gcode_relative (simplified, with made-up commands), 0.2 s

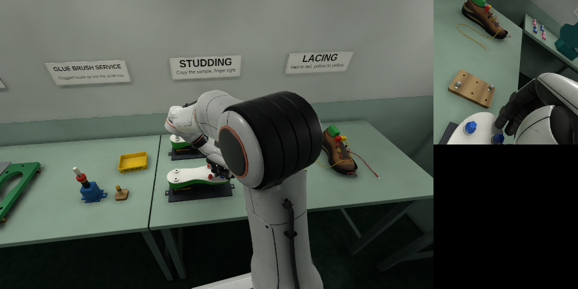R 524 0 146, 0 1 -100, -29 -96 0, 22, tips 21 45 177, 34 88 178, 9 88 178, -14 57 94, -30 56 84. Base. Camera 23 138 761, 73 -17 -67, -22 -97 0

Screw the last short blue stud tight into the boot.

G91 G1 X-1.1 Y0.6 Z-0.5 A0.5 B0.3 C23.6 S21.8
